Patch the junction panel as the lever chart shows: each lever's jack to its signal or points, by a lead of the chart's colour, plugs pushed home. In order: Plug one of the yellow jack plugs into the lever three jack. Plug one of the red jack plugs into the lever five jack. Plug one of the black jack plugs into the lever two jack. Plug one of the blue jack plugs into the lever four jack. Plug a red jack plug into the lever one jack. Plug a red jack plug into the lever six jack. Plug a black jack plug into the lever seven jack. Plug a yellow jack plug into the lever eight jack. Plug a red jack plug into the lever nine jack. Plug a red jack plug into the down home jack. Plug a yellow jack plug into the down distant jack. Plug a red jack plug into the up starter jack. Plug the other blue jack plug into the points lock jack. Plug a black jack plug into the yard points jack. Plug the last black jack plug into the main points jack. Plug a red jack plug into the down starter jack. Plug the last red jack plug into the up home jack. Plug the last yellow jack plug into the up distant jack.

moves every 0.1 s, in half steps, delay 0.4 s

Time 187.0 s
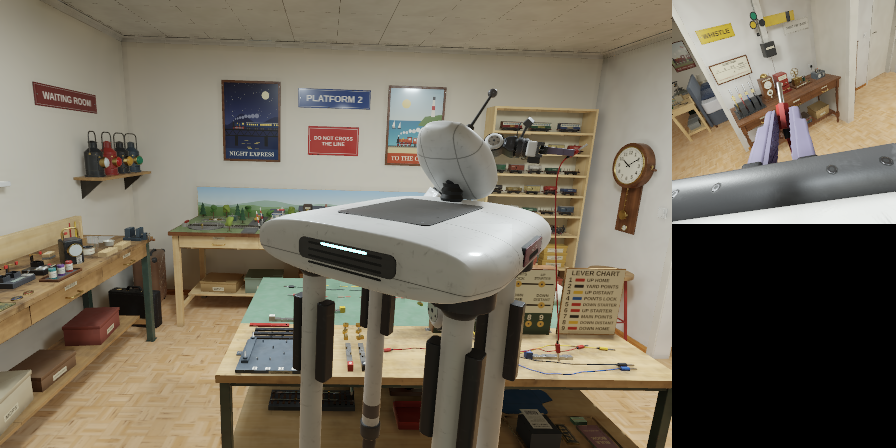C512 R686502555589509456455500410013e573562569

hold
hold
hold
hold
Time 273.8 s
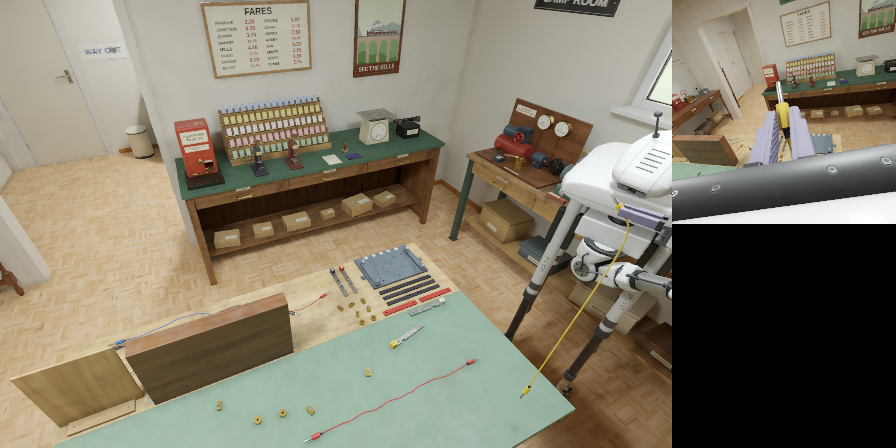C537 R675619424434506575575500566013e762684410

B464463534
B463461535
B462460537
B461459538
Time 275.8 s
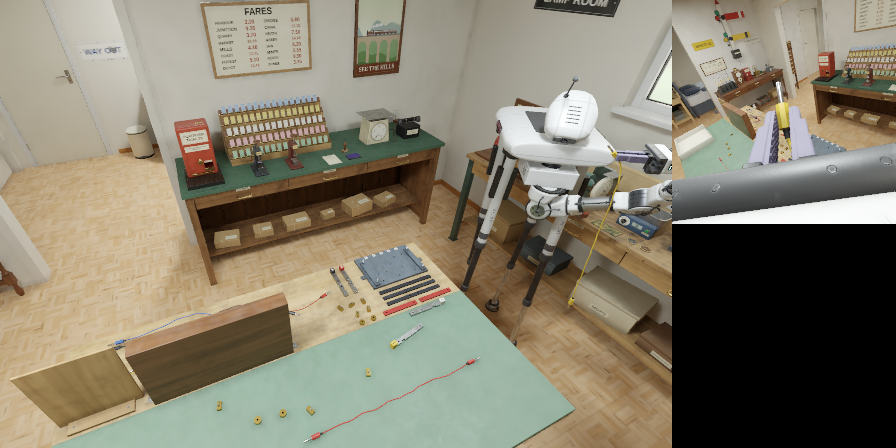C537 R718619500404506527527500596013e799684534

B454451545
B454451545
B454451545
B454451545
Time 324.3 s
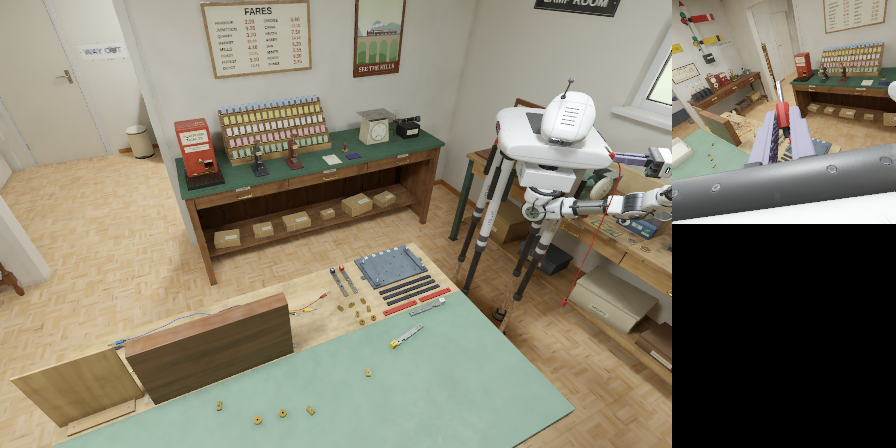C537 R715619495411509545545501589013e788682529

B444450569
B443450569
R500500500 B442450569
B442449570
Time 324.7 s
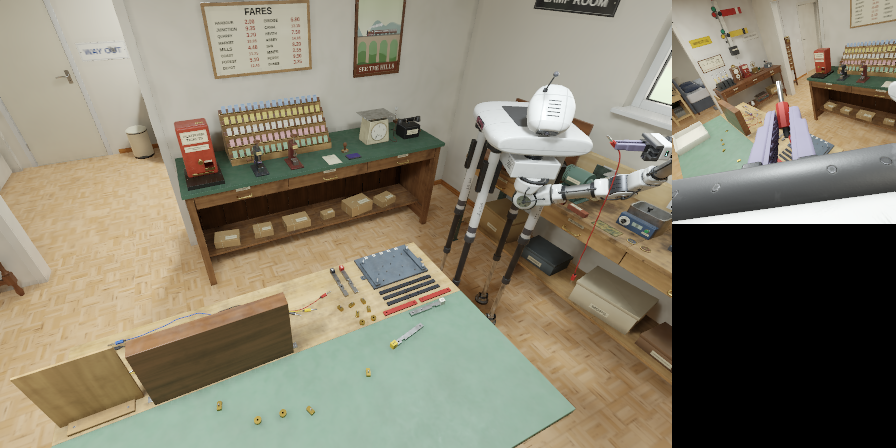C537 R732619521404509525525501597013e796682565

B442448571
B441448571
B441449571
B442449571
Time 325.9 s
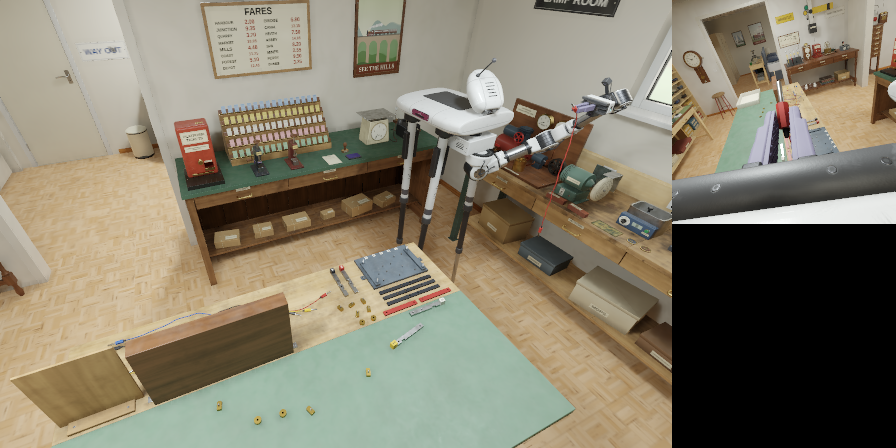C537 R745619607407509464464501593013e771682680

B449456562
B450457560
B451458558
B453460556
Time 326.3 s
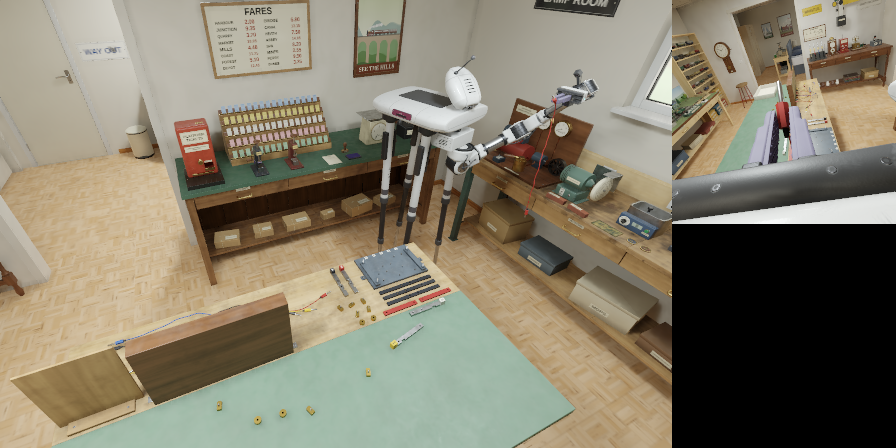C537 R738619635416509446446501584013e749682711

B455462555
B457463552
B458465550
B460467547
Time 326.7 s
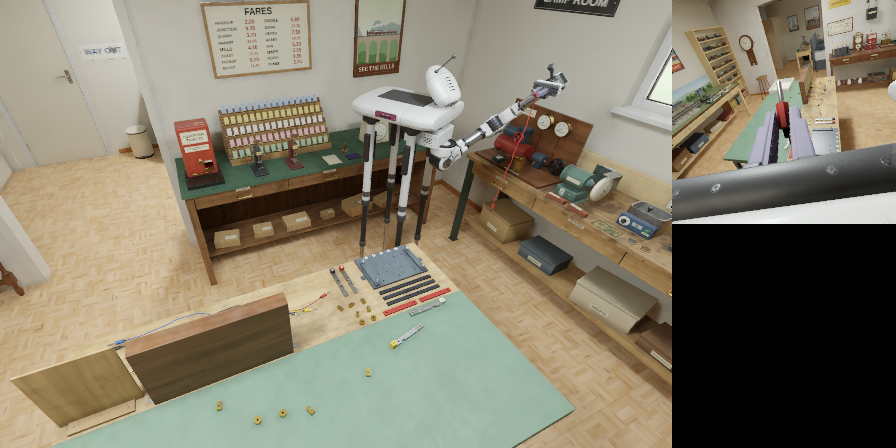C537 R727619658427509432432501573013e724682735

B463469544
B465471541
B468473538
B470475536
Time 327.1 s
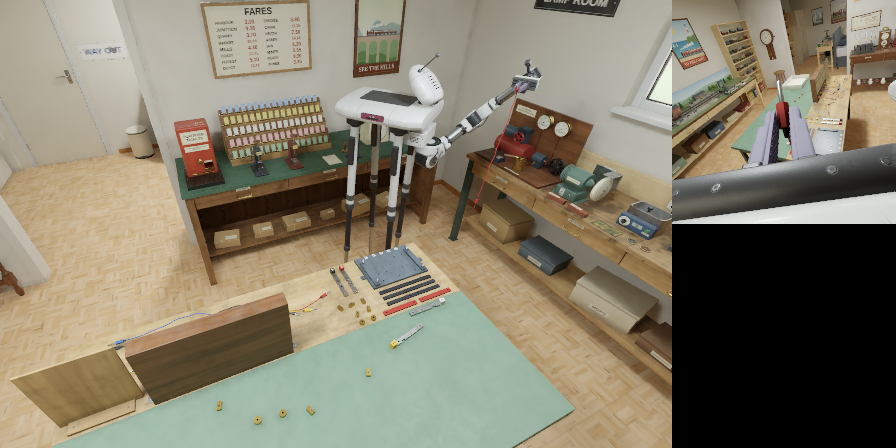C537 R714619676438509422421501562013e699682752

B472477533
B475479530
B478482526
B480484523
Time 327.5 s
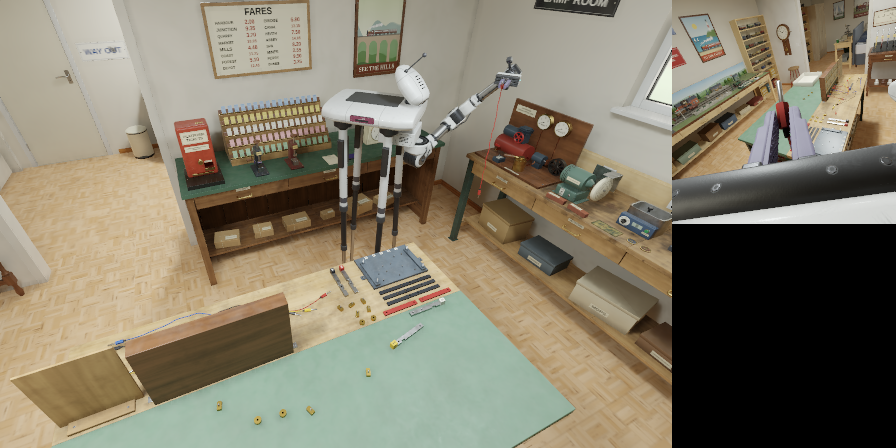C537 R703619687447509415415501553013e678682763

B483487519
B486489516
B489491513
B492493510
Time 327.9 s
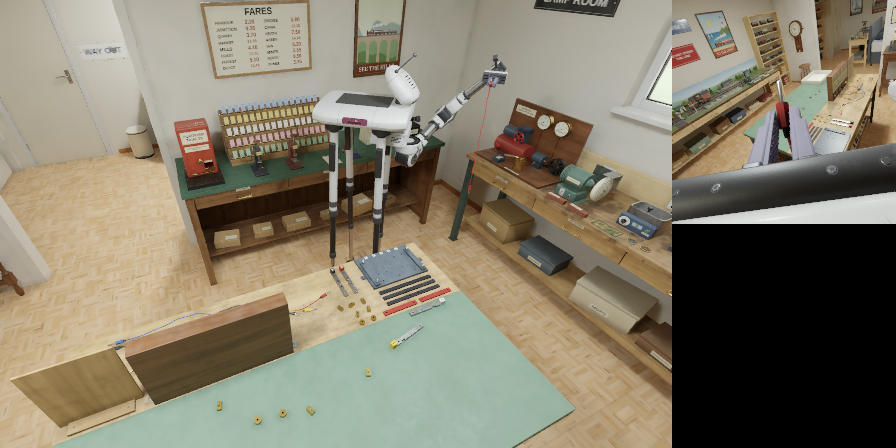C537 R692619697456509410410501544013e662682768

B495496506
hold
B496498500
B491495500
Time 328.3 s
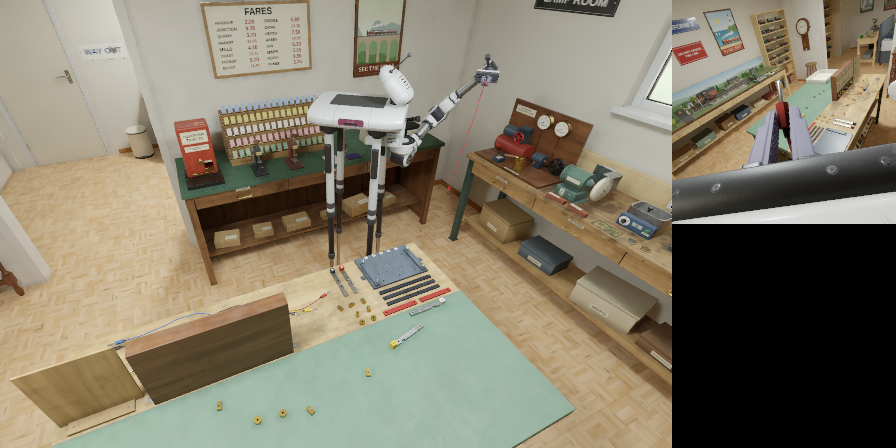C537 R686619701461509408408501539013e652682771

B485489500
B478484500
B471480500
B465477501
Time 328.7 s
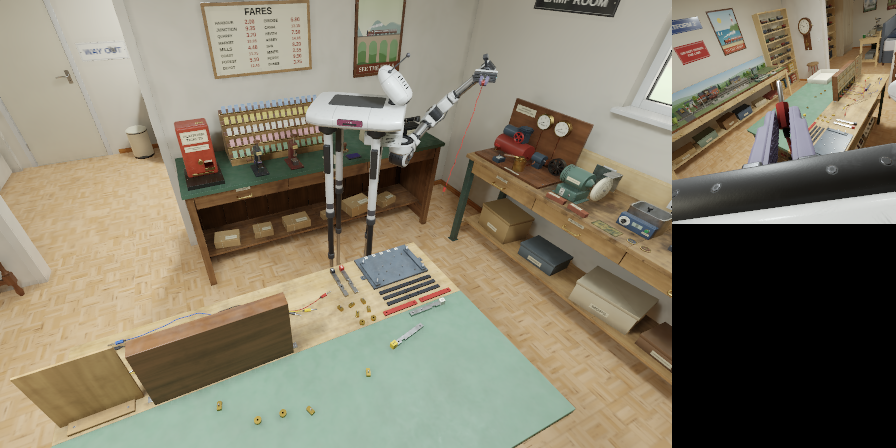C537 R685619702462509408408500538013e650682771

B460473501
B456469500
B452466500
B448464500
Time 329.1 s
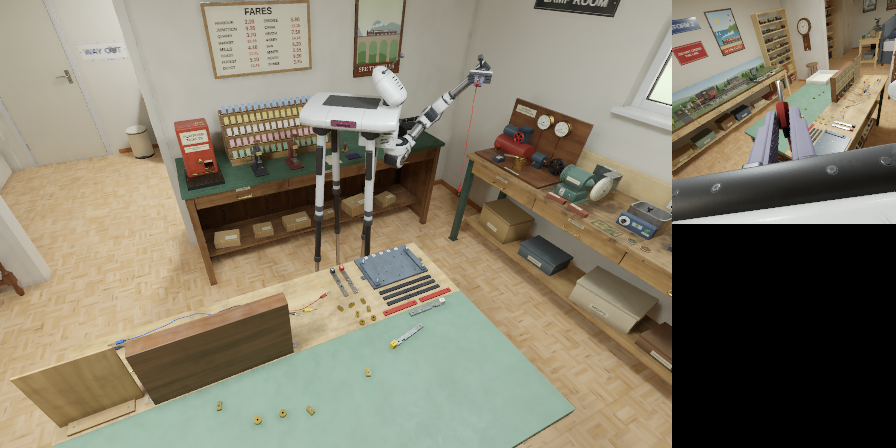C537 R675620698462509408408500538013e640682767

B444462500
B442460500
B440459501
B440458501
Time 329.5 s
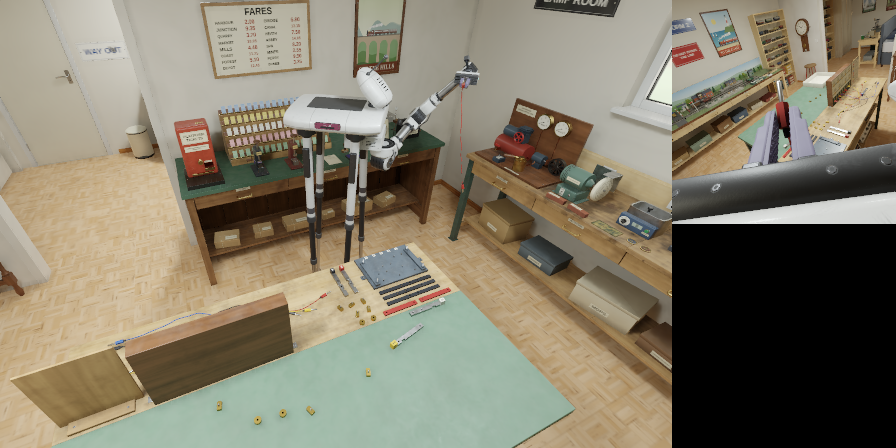C537 R655619689462509408408501538013e620682759

B440458500
B441459500
B442460500
B444462500
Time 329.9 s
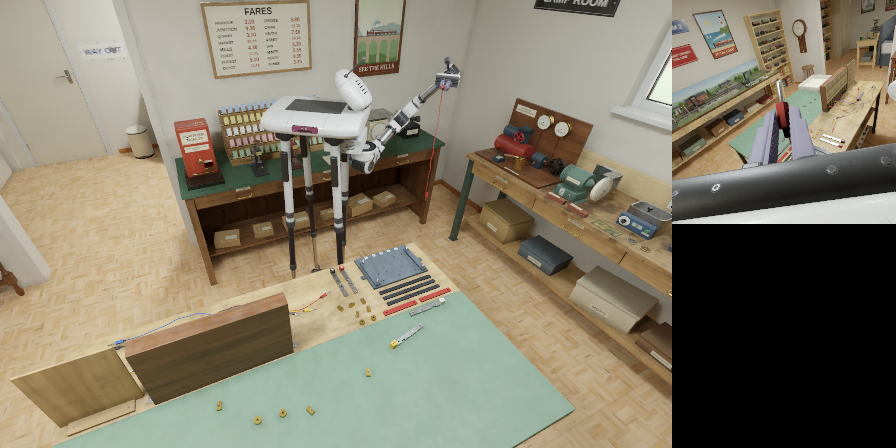C537 R631619680462509408408501538013e592682748

B447464500
B451466501
B455469501
B460472500
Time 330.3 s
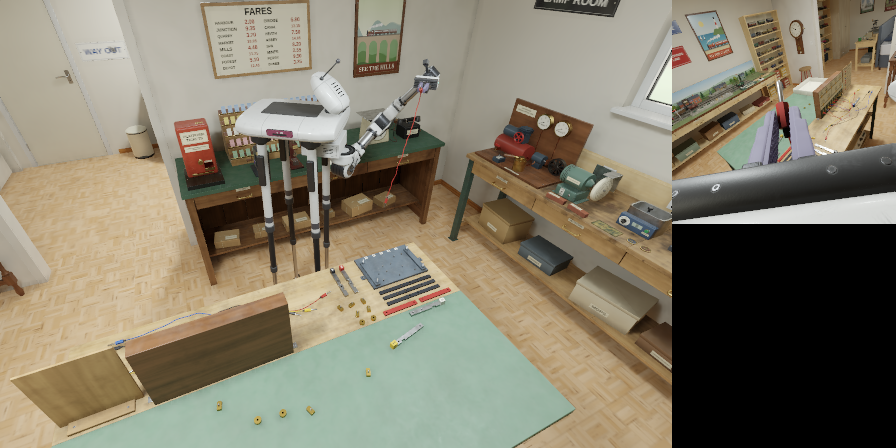C537 R599619667462509408408501538013e564682736

B465476500
B471480500
B477484500
B483489500
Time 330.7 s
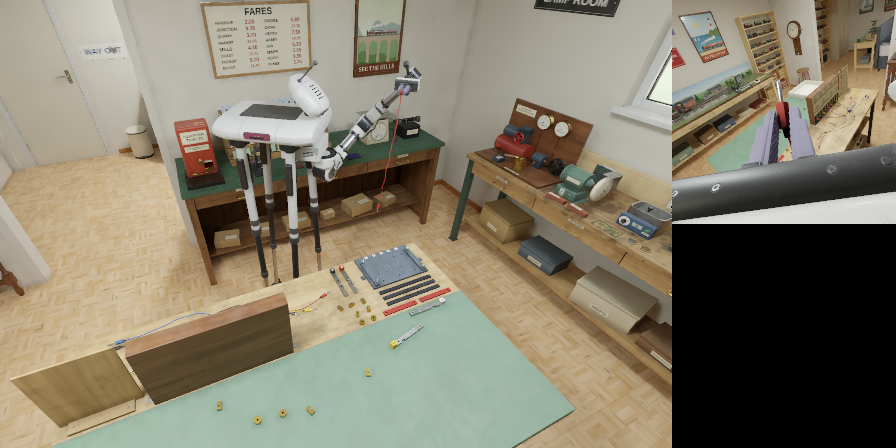C537 R575619657462509408407501538013e540682727

B490493500
B496497499
B499496493
B499490483
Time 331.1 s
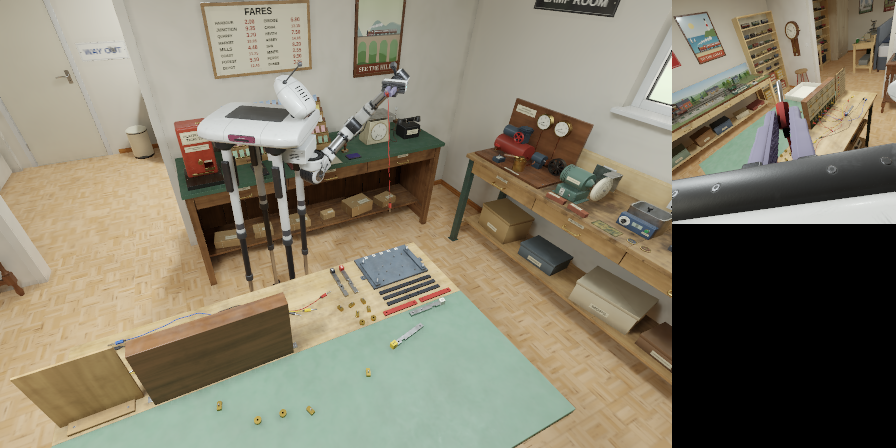C537 R560619651462509408407501538013e525682721

B497482472
B496475462
B494470453
B493466445
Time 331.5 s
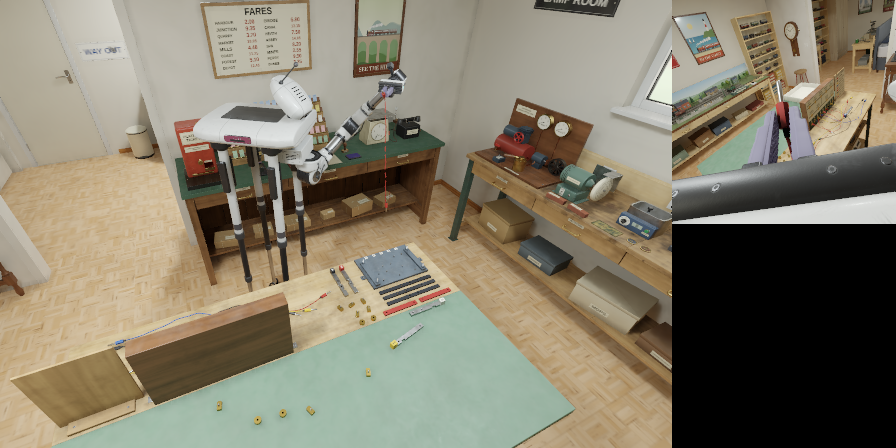C537 R557619649462509408408501539013e523682718

B492463440
B492460436
B491459434
B491459434
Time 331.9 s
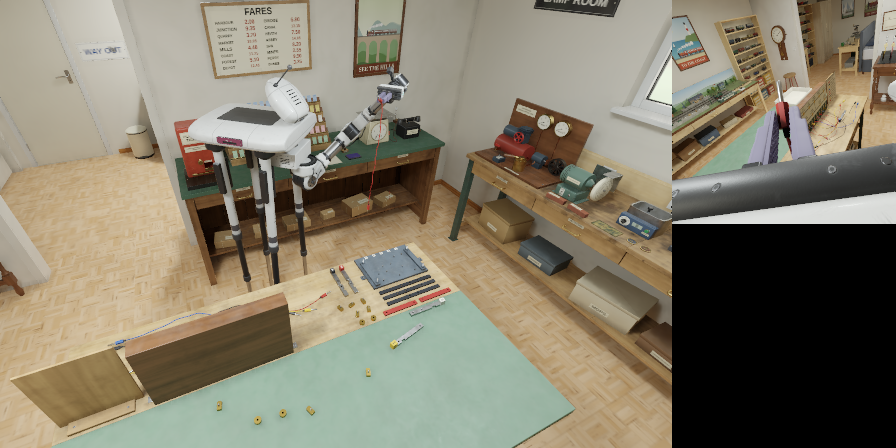C537 R551619629454509412411501546013e523682697

B491460435
B492462439
B493466444
B494470451
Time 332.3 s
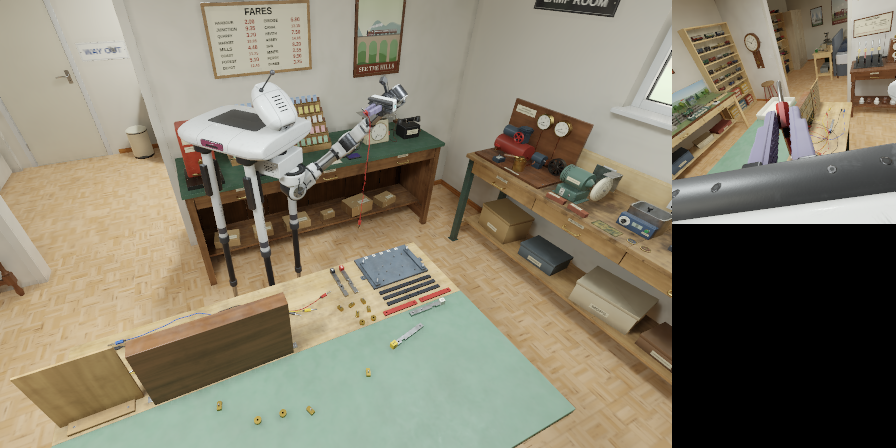C537 R531619584437509423423500564013e518682661

B495475459
B497481469
B498488480
B499494491
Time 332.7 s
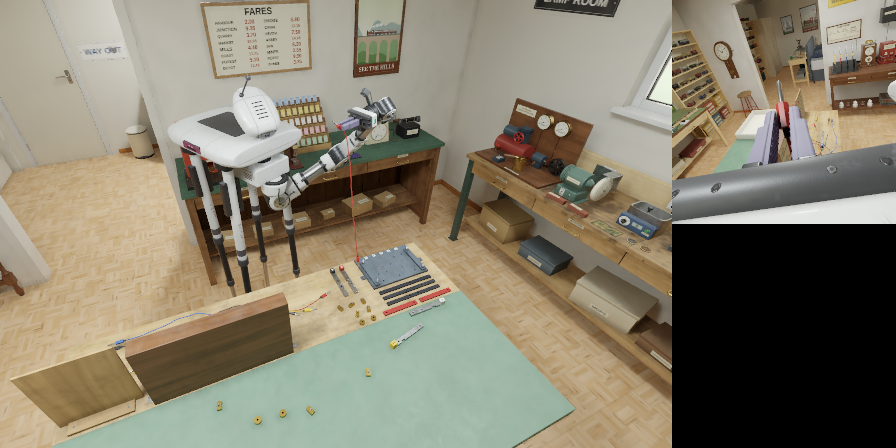C537 R505619548424509436436501576013e506682626

hold
hold
hold
hold
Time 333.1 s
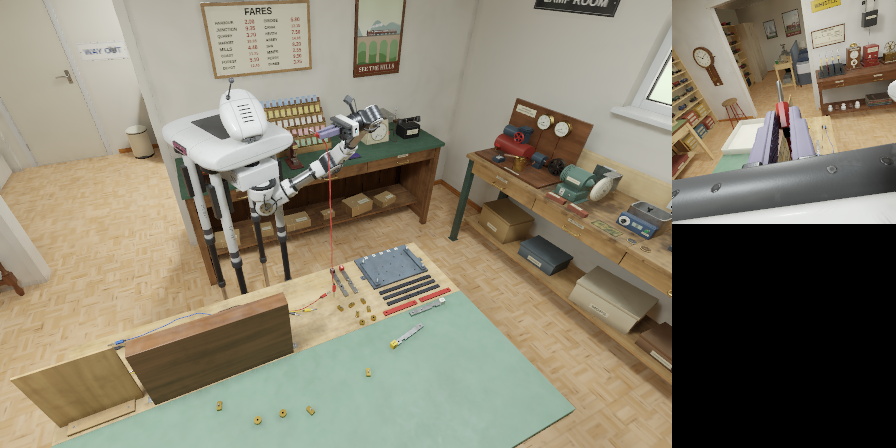C537 R489619531418509443443501582013e498682609

hold
hold
hold
hold
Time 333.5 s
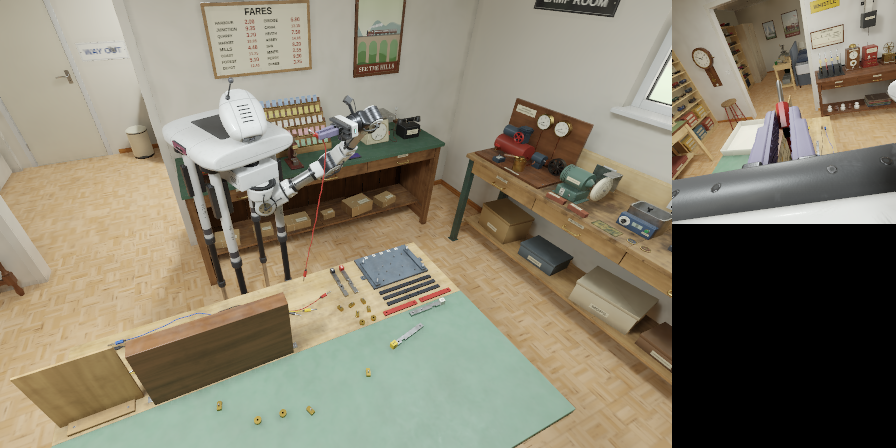C537 R489619531418509444443501582013e497682609

hold
hold
hold
hold
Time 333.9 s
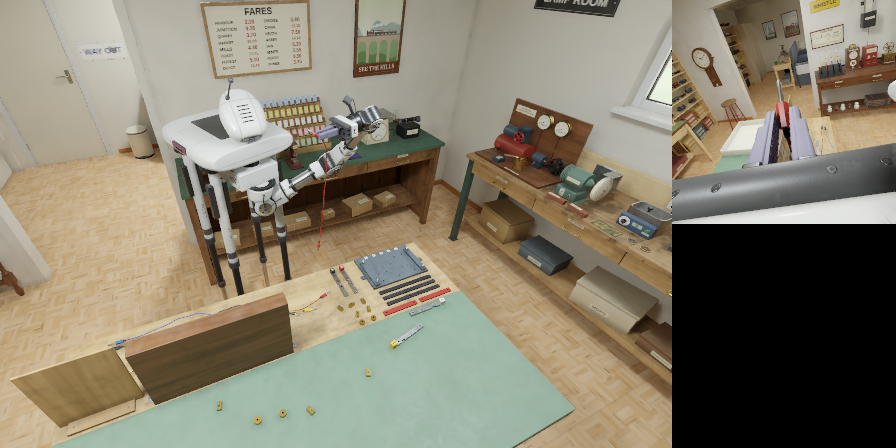C537 R489619531418509444443501582013e497682609

hold
hold
hold
hold
